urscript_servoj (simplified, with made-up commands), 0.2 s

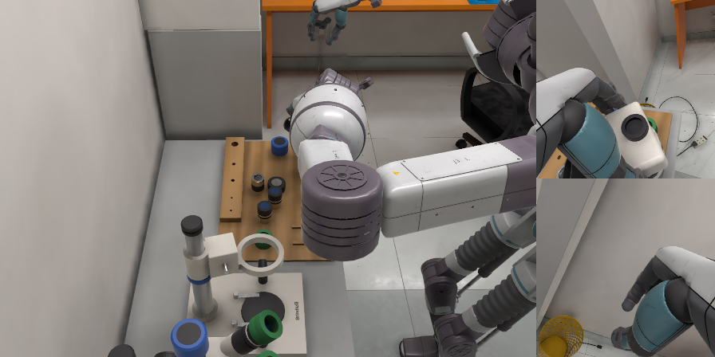R joints 125 121 -106 130 -118 48 -152, 442 -600 1053, 18 -3 -98, 97 -17 18, 15, tips 22 33 154, 23 83 155, 9 55 93. L joints 114 22 -105 122 59 -47 64, 486 -200 1005, -16 -10 -98, -60 80 2, 93, tips 23 -1 154, 34 -115 154, 9 -115 154. Torso joints 499. Base. Camera 618 868 1893, 0 -71 -70, -100 1 0
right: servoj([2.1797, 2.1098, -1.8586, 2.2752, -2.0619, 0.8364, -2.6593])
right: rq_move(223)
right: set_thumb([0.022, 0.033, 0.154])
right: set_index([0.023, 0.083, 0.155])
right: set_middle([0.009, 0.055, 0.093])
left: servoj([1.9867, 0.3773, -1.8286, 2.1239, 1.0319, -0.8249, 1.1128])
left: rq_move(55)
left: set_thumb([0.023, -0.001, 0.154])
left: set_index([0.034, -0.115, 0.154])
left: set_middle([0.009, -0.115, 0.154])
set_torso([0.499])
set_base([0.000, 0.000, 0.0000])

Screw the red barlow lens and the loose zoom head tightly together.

right: servoj([2.1791, 2.1113, -1.8589, 2.2754, -2.0617, 0.8356, -2.6604])
right: set_thumb([0.021, 0.033, 0.154])
left: servoj([1.9359, 0.3358, -1.7775, 2.1956, 0.8340, -1.1317, 1.5546])
left: rq_move(87)
left: set_thumb([0.025, -0.044, 0.151])
left: set_index([0.033, -0.094, 0.155])
left: set_middle([0.008, -0.094, 0.152])
set_base([0.000, 0.000, 0.0001])
